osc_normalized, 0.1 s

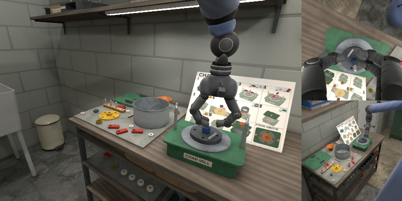R 846 -509 155, 1 0 -100, -53 85 0, 20, tips 0 -22 159, 15 21 160, -15 21 160. Base. Camera 351 -758 433, 61 71 -35, 76 -65 1

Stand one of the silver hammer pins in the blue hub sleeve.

[-0.001, -0.002, -0.026, 0.000, 0.000, 0.014, 0.73, 0.000, 0.000, 0.000, 0.000, 0.000, 0.000, 0.000, 0.000, 0.000, 0.000, 0.000, 0.000]
